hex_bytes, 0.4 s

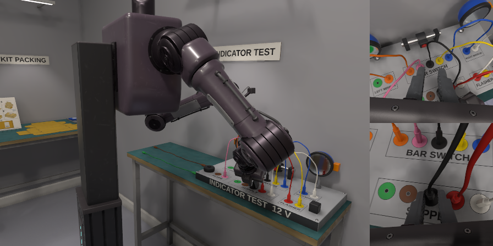R 288 459 985, 34 78 52, 82 2 -57, 20. L 293 248 1045, 59 79 19, 31 0 -95, 20. Base. Camera 1316, 0 21 98, 100 -1 0

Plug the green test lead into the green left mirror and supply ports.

8397F2736800800800D26800800800800800800D25800800800
